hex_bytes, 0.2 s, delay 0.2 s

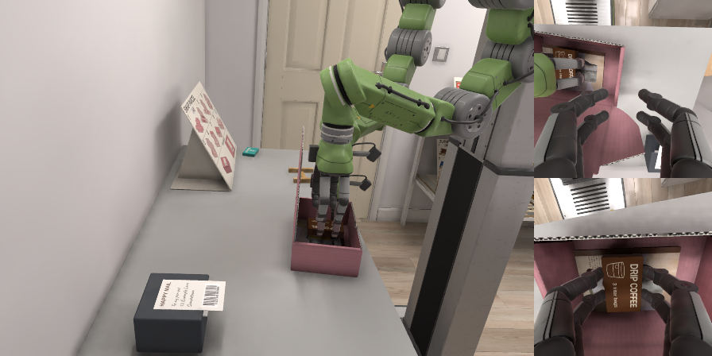R 181 499 865, 0 100 0, -10 0 -99, 47, tips 19 -32 146, 18 32 146, -18 32 146, -18 -32 146. L 145 372 713, 0 100 0, 3 0 -100, 41, tips 19 29 147, 18 -29 147, -18 -29 146, -18 29 147. Base. Camera 543, 2 40 92, 100 -6 0

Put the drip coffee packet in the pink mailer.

8067FD81A800800800A0080073D82780091C84180090F8418006F1841800800800800800800AB9800800800800800800800800800800800800800800800
